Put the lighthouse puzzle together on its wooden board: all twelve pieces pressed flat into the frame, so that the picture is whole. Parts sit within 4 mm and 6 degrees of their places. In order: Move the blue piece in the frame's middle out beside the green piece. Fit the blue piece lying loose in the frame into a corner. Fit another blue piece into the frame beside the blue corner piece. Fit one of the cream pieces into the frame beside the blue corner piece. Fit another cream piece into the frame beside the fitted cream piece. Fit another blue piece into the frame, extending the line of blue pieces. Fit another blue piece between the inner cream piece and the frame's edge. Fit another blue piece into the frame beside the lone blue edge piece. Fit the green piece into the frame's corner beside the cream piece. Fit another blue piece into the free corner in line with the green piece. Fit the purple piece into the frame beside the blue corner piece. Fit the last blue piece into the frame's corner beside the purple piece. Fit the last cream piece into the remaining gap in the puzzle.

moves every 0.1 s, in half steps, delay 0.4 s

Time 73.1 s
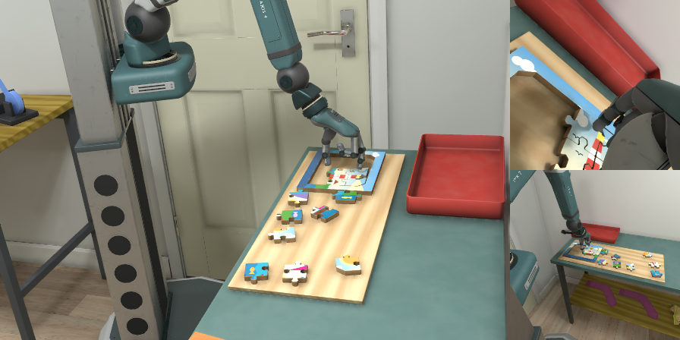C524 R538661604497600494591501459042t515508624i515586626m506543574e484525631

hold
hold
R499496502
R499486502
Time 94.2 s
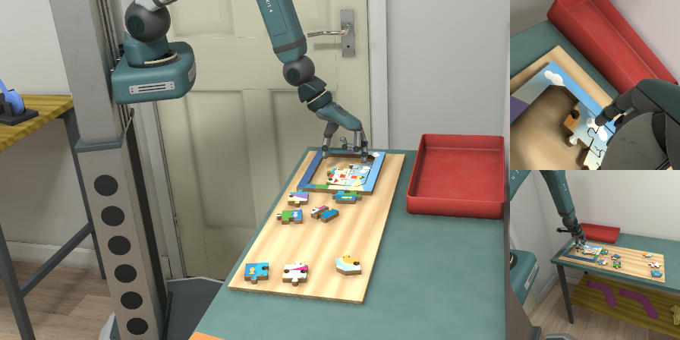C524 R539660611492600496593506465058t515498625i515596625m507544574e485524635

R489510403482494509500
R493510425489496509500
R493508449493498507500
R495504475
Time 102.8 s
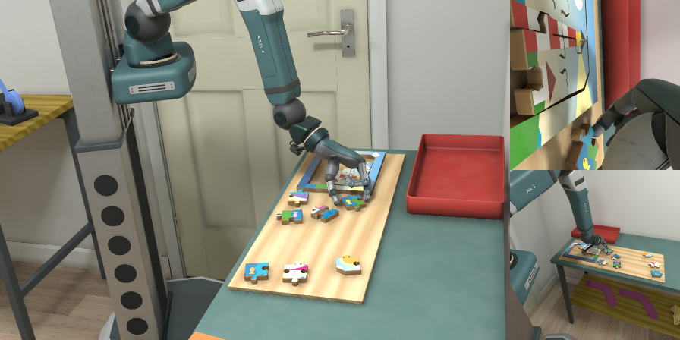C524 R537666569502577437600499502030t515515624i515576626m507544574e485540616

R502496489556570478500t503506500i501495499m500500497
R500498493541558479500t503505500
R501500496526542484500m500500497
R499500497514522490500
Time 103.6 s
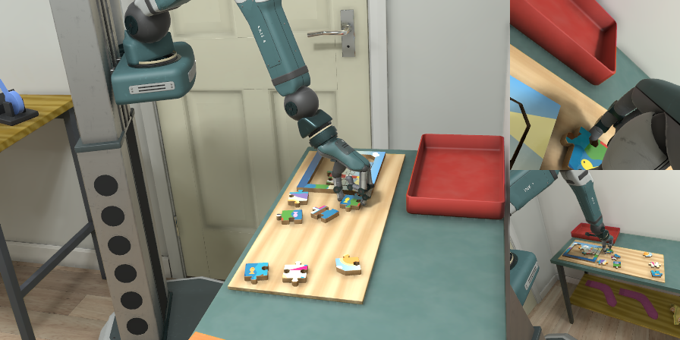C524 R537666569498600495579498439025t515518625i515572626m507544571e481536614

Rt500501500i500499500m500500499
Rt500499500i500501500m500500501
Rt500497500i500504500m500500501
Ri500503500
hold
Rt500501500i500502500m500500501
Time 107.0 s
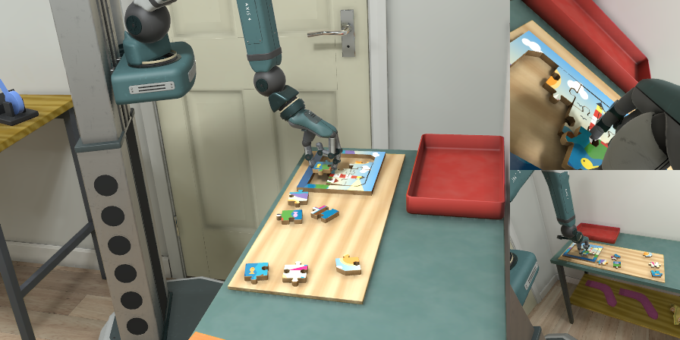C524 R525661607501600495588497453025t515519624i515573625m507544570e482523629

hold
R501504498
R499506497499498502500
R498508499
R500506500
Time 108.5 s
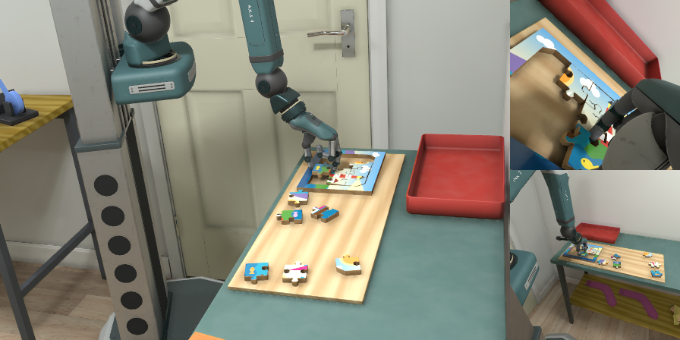C524 R525663609499600495589499455026t515518624i515574626m507544570e483524630

R500484500i500502500
hold
R500496500
hold
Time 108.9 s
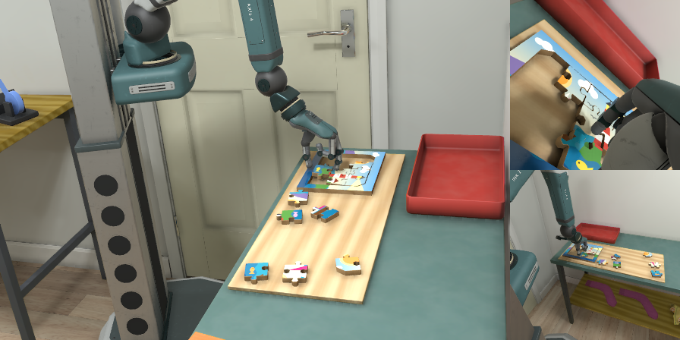C524 R525662609499600495589499455038t515510624i515583625m507544571e482523630

hold
R476494508504502505500
R453490516507502512500
R449492518507502512500
R461502515505502511500
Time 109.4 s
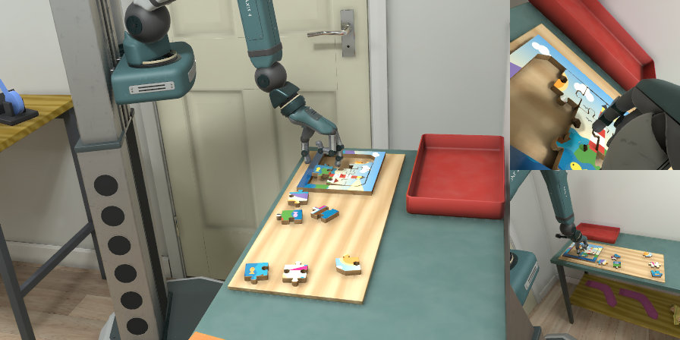C524 R525660609499600495589499455041t515509624i515584625m507544574e481521631

R480514508
R493524503
R500524500
R500520500500500500500
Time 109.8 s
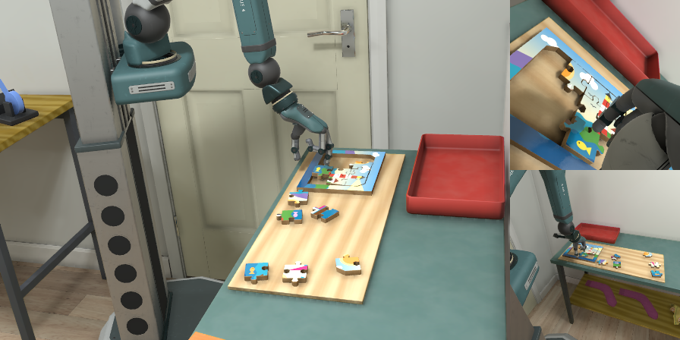C524 R518658611493600498589505454041t515509624i515585625m507544574e478518632

hold
R498506499
R498494499
R498484499
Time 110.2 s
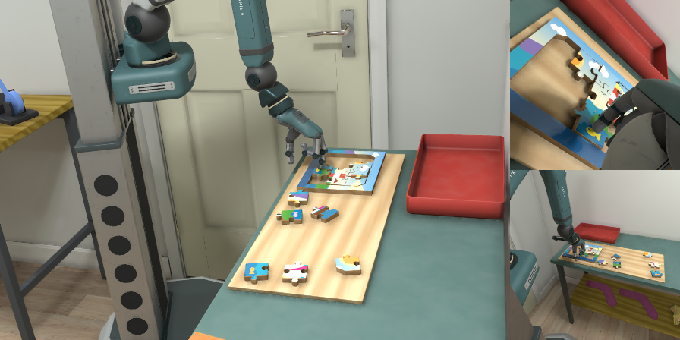C524 R515662613491600500588508454040t515509624i515584625m507544574e480520631

R501484498
R500492500
hold
hold
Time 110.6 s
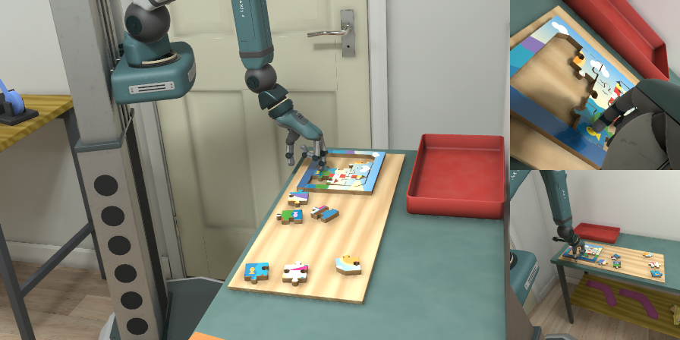C524 R515662613491600500588508454041t515509624i515585625m507544574e480521630

R501498484499506494500t500498500i500502500
R502496465496514485500
R503492435491524474500
R505490411489532466500
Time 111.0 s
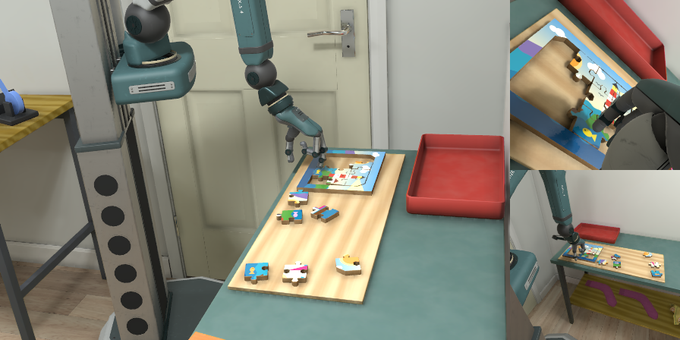C524 R515660613491600500588508454041t515509624i515585625m507544574e479519631

R505490392492538466500
R507492384496538471500
R510498379503536481500
R511504377511534491500
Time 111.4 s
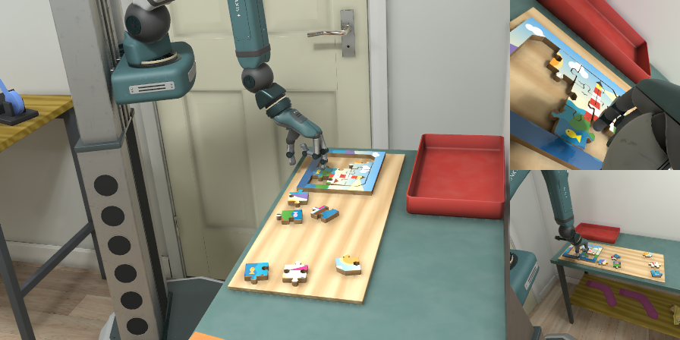C524 R516660608498600498585501448043t515507624i515586625m507544574e478520628

R512510380520532499500
R510516389524530504500
R507514415520522506500
R504510445515514506500
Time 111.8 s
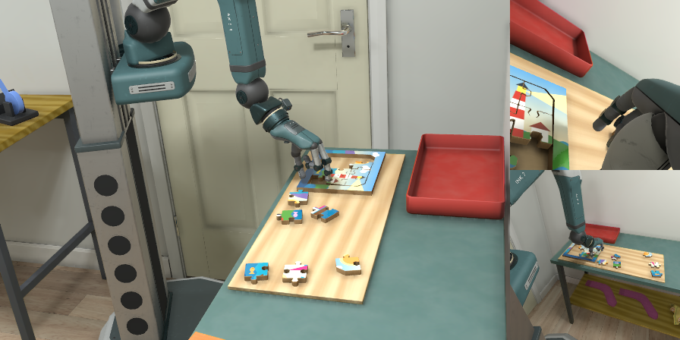C524 R519658583519598493565482426043t515507624i515586625m507544574e475525617

R499504473
hold
hold
hold
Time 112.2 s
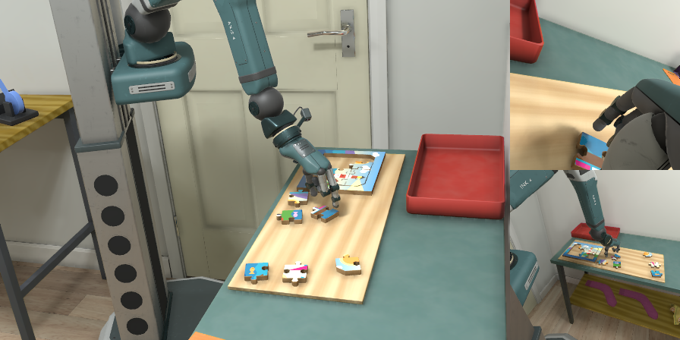C524 R521661562517598504549495413043t515507624i515586625m507544574e472530610

R500508500t500505500i500495500
R501518498
R501522498t500505500i500495500
R500520500t500504500i500495500
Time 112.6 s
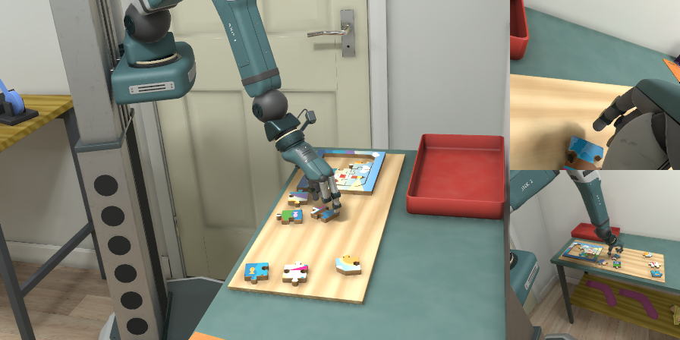C524 R521661559516599507546499411043t515507624i515586625m507544574e471531608

R499512502t500503500i500495500
Rt500503500i500495500
Rt500503500i500495500
Rt500504500i500495500
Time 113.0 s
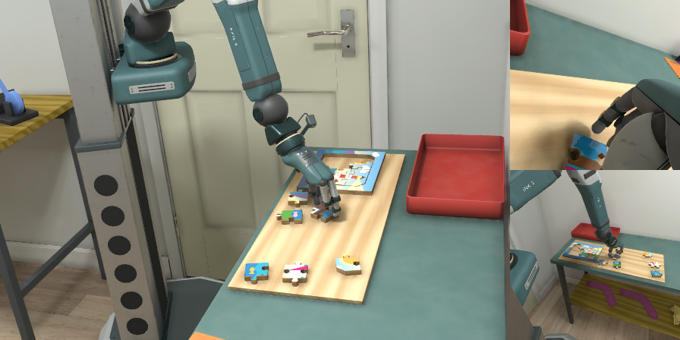C524 R521664558516599507546498411037t515511624i515582625m507544574e472534607

Rt500504500i500495500
Rt501500500i501500500
R500496500t501503500i501497500
R500490500t500503500m500500498
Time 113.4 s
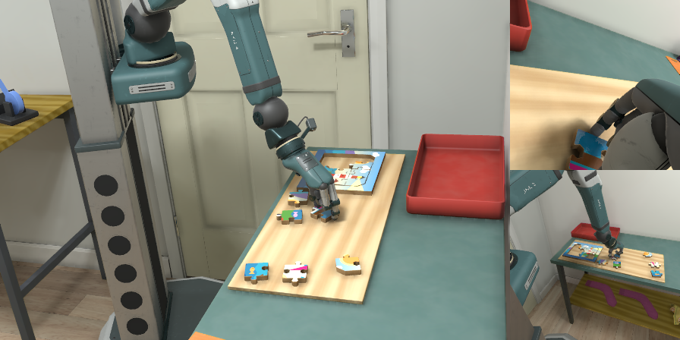C524 R521666559516599506546498411031t515515624i515576625m507544574e473535607

R502480501501498503500i500496500m500500497
R503472507500492507500t500504499i500496499
R506468516498474521500m500500498
R510472528498456532500i500496499m500500498
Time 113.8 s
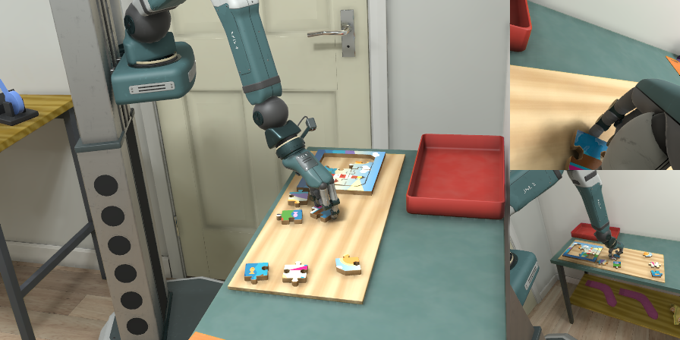C524 R521665559516599506546498411028t515516624i515574626m507544574e473535607

R516474540496438541500t500504500
R518476548497426547500
R515478553499420548500
R515478553500416546500
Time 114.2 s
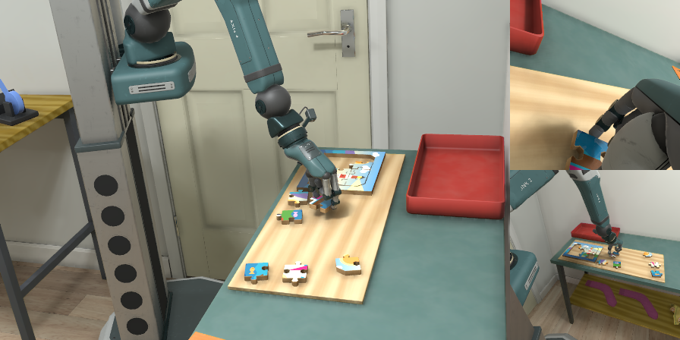C524 R522660561505600507557503418028t515516624i515574625m507544570e472530610

R513480555502414543500
R512482557505412542500
R509484557507412539500
R508488556510410536500
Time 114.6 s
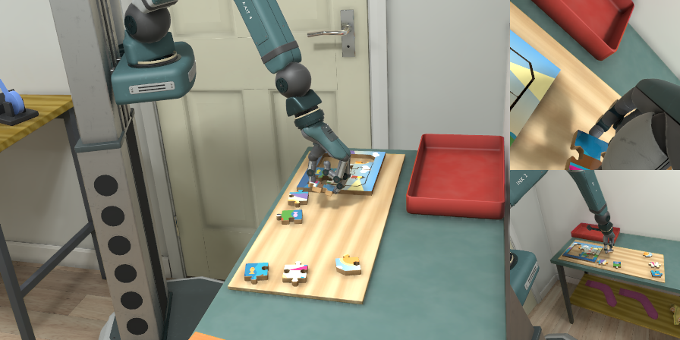C524 R523656569475597500584522449028t515516624i515573625m507544569e474526615

R506492555512410532500
R506494555514410529500
R503498556517410528500
R503500553521410526500
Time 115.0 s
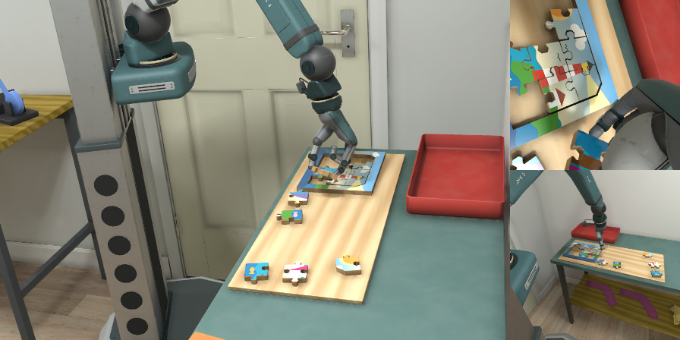C524 R524651580453585477585551513028t515516624i515573625m507544569e478526621

R500506550525412524500
R501510549528412524500
R499512548531414521500
R500516546534416518500
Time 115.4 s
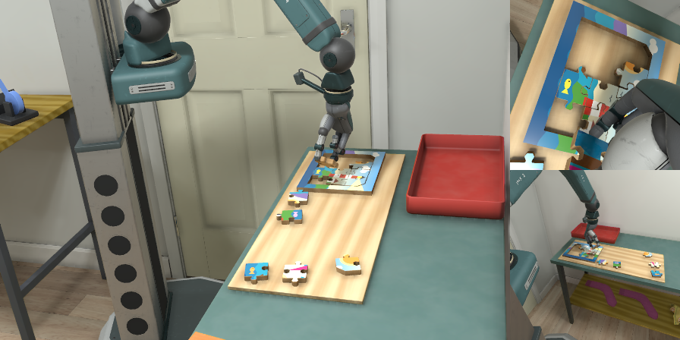C524 R525650591458579456547561564028t515516624i515573625m507544569e483527626

R500518543536418518500
R501522544542420516500
R502524543545422516500
R504524541546426514500
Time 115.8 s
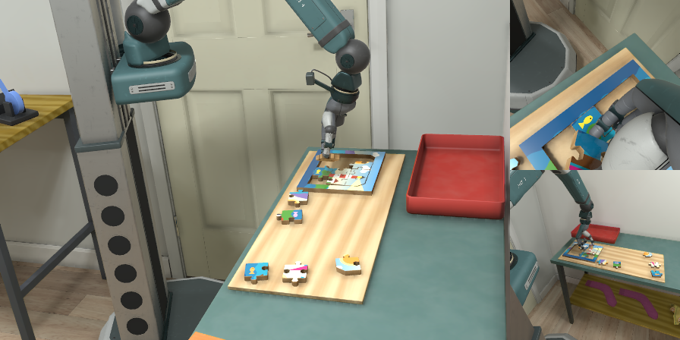C524 R526652601475584451490548587028t515516624i515573625m507544569e489532630

R504524534544436513500
R503524528539450510500
R502520516525468505500
R502514508513486502500
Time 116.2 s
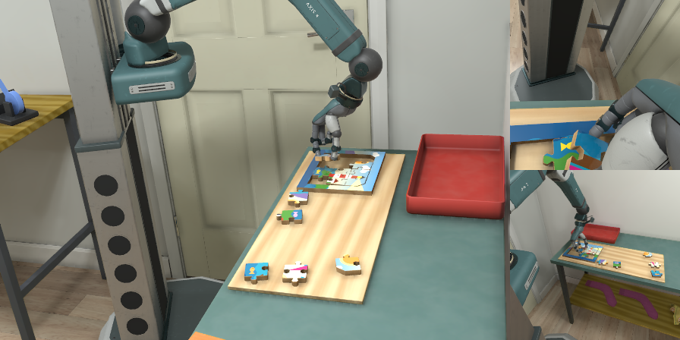C524 R527657611489594468438519576028t515516624i515573625m507544569e495540633

R501508503504496501500
hold
R500500500
hold
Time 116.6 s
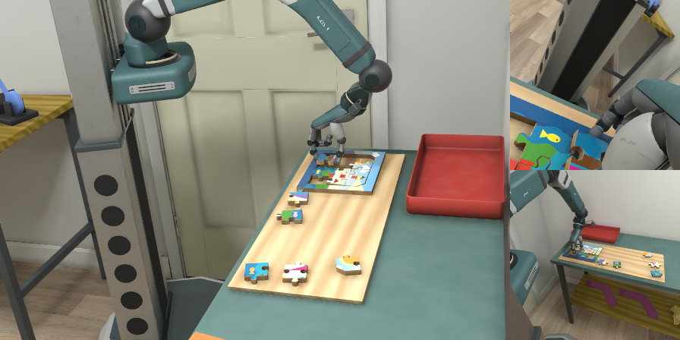C524 R528661617490599488416499555028t515516624i515573625m507544569e499548634

hold
R499502502
R498504503500500500500
R498506503
R499506502
R500504500
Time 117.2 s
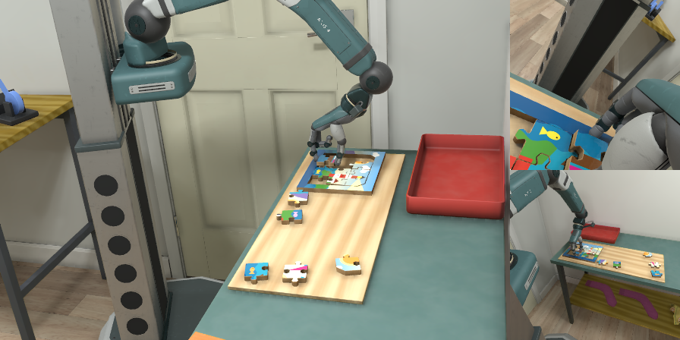C524 R528662617490599488416498554028t515516624i515573625m507544569e500549634

R500502500
hold
hold
Rt499502500i500498500
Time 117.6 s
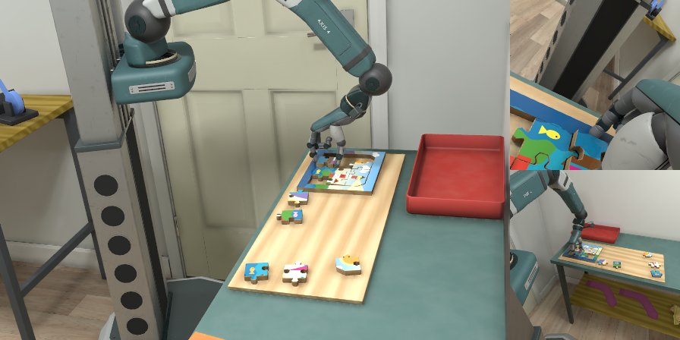C524 R527663617490599488416498554028t515516624i515573625m507544569e500550634

R500498500t500501500i500501500
Rt500498500i500502500
R500496500t500496500i500504500
R500486500t500489500i500512500m500500501
R502476497499500497500t500491500i500510500m500500503
R520478485497502493500t500495500m500500504
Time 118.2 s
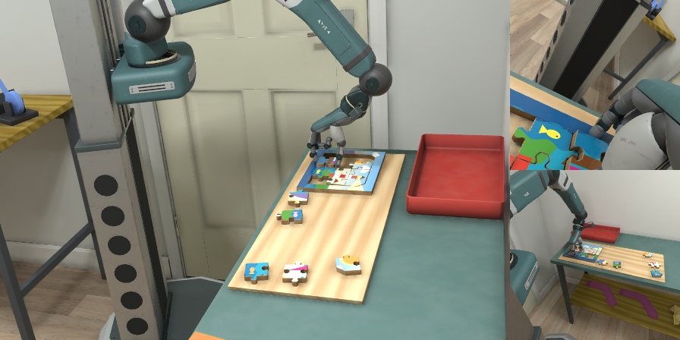C524 R528663617490599488416498554029t515516625i515574625m507544569e500550634

R540486474496502488500
R544496472495502487500t500501500m499500502
R532502478495502489500
R518510488
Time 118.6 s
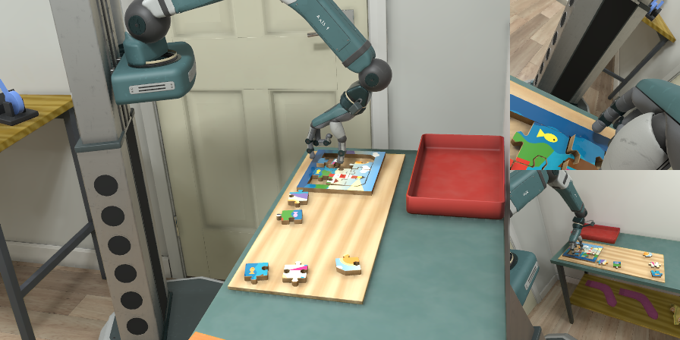C524 R528660617491599488416499554043t515507625i515585625m507544571e499548634

R507516497m500500501
R500520500
R500518500i500501500
R500516500
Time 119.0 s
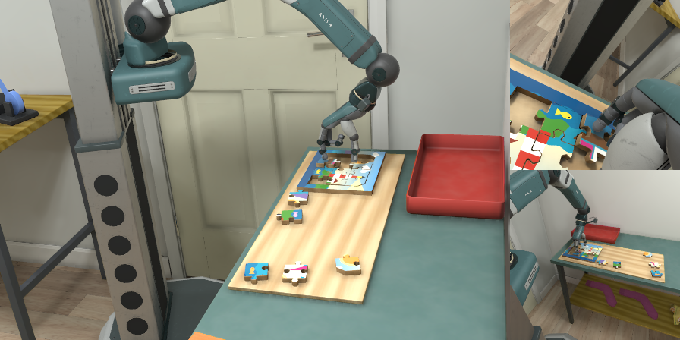C524 R536659612499599485417507555043t515507625i515585625m506544574e499549633

R500510500
R500494500499500497500
R500482500
R500482500
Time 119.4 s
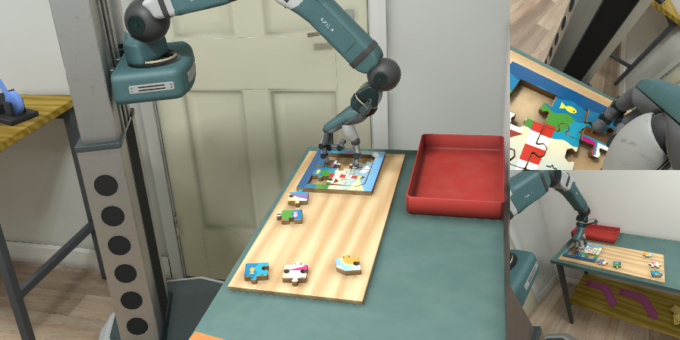C524 R536662611498599485417507555042t515507625i515585625m506544574e500552633

hold
hold
hold
R502494504
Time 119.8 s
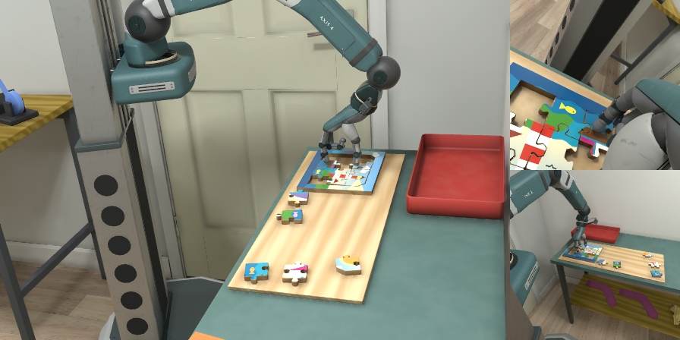C524 R536661611499599485417508555043t515507625i515586625m506544574e500550633

R503490507500498500500
R501500506
R501516503
R500524500
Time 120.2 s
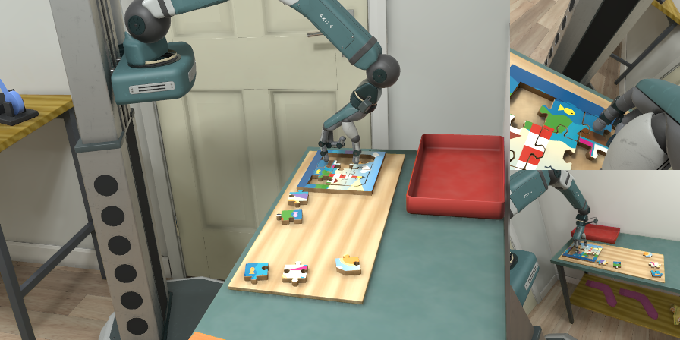C524 R536660611500599485417508555043t515507625i515586625m506544574e499549633

R500522500
R500514500
R500506500
R500494500
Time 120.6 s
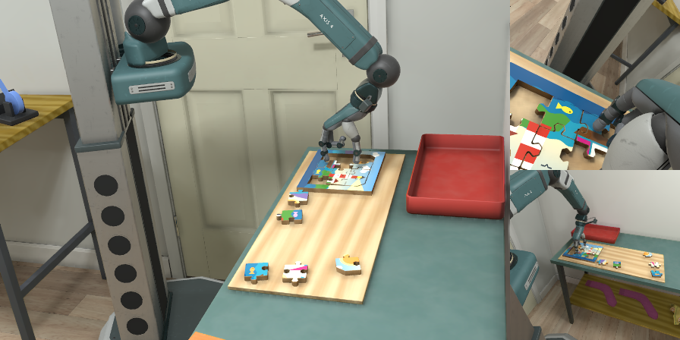C524 R536661612500599485417508555043t515507625i515586625m506544574e500550633

R500482500
R502482501
R499490502
hold
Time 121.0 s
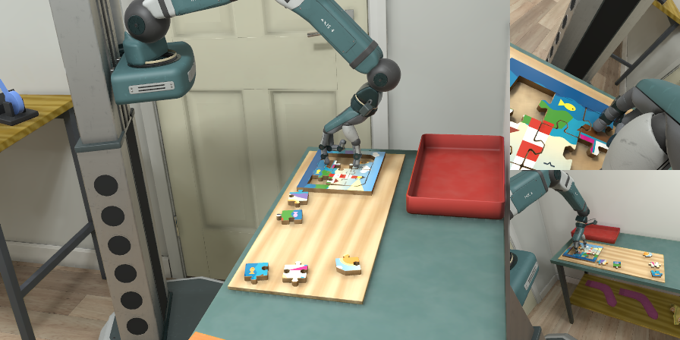C524 R536663612499599485417508555043t515507625i515586625m506544574e500552633

hold
R506494502
R509490504
R507502504
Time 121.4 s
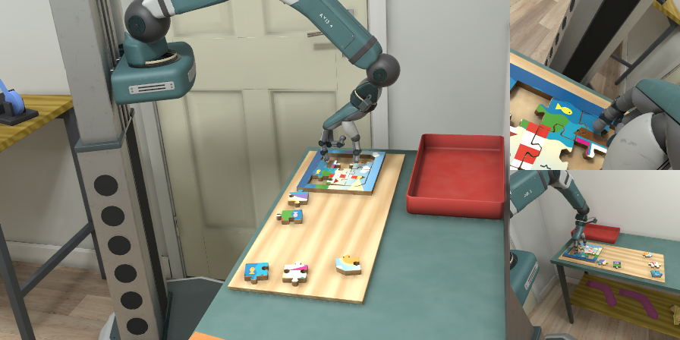C524 R536660612500599485417508555043t515507625i515586625m506544574e500549633

R501518503
R500526500
R500522500
R500514500
